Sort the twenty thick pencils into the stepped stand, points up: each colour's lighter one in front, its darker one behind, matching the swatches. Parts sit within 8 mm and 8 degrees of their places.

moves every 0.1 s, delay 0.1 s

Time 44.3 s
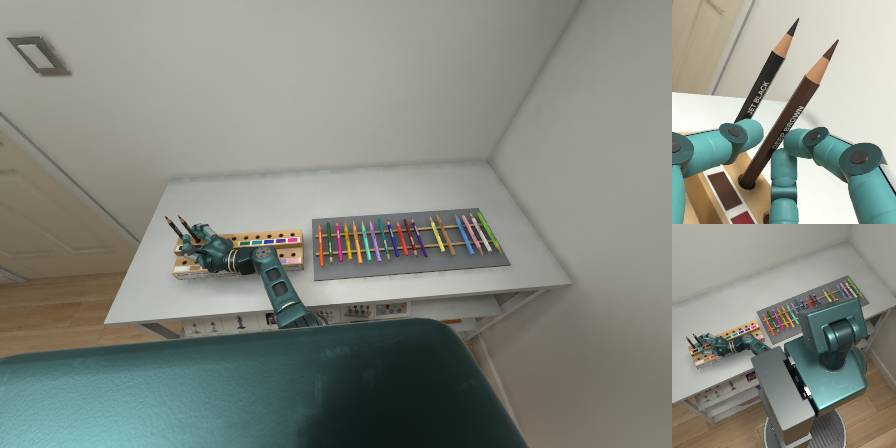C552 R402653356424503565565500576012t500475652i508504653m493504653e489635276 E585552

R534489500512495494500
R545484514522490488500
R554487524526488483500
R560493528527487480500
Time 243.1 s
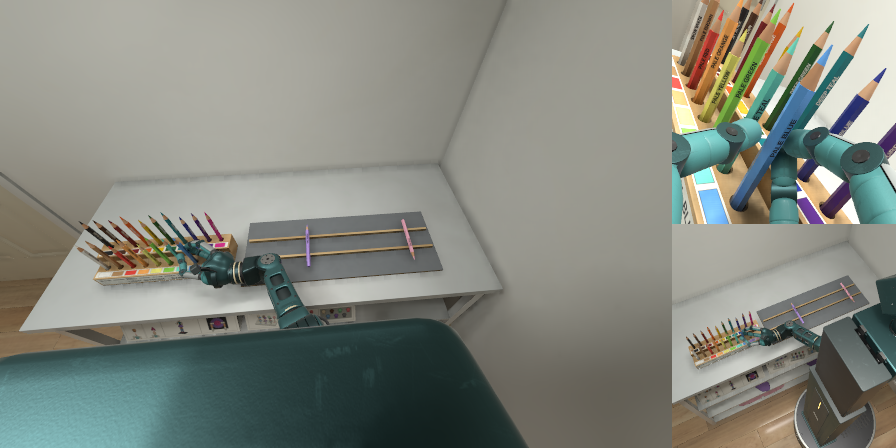C552 R399657344414498550550500586012t500475652i507504652m492505653e488633277 E585552

hold
R505500498
R512499496
R520497493
R525494493498499499500
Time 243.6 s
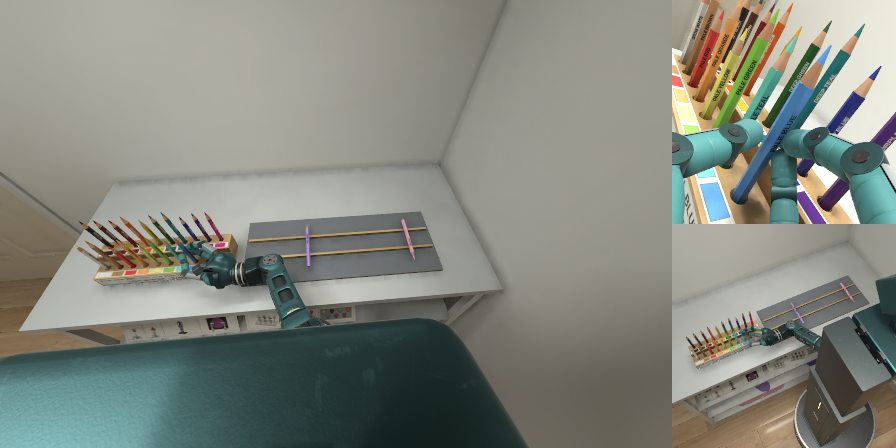C552 R401656344414498550550500586012t500475652i507504652m492505653e490636275 E585552

R531491505491499494500
R536489520485500488500
R539494527480502483500
R541502529477505480500
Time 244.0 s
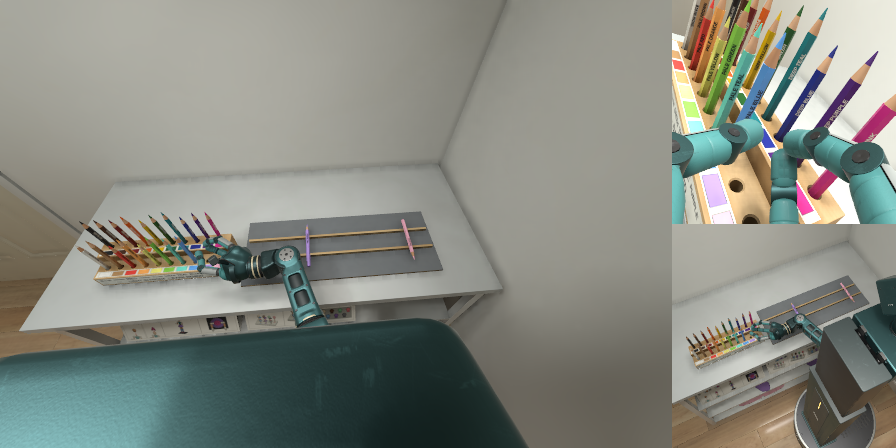C552 R417653348414517549551507586012t500475652i507504652m492505653e499639274 E585552

R543507528475509478500
R544508526474512477500
R545507522473514476500
R546506520474516476500
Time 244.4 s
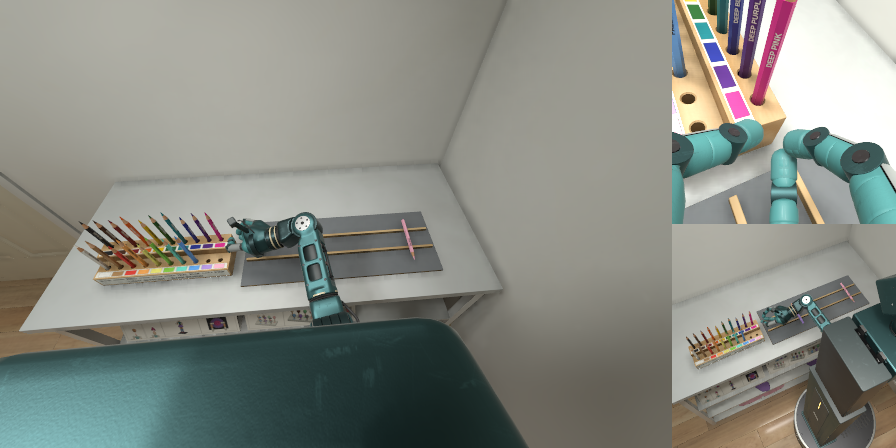C552 R434657358431556546564518575012t500475652i507504652m492505653e501634281 E585552

R546504516475518476500
R546502512476520476500
R546501509478521476500
R545501506479522476500
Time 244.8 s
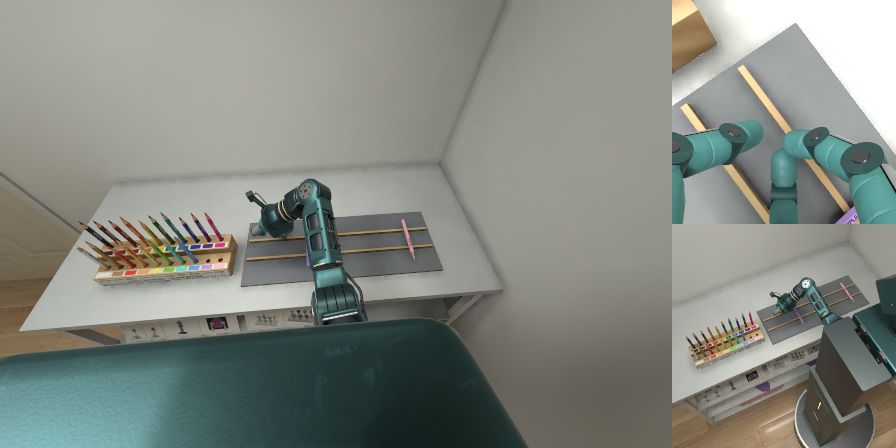C552 R458660365473592528589512544012t500475652i507504652m492505653e502622295 E585552

R544502502481523477500
R540504500484522479500
R528511500490514486500
R514516500496506493500
